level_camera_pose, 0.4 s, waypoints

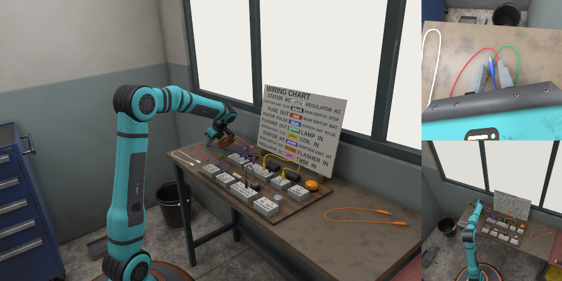R -73 632 1466, -47 81 36, 60 0 80, 26. Base. Camera 658, -4 39 92, 100 10 0
R482658617453581536560500580026 B500500500

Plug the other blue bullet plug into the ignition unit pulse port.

R482659617453581536560500580000
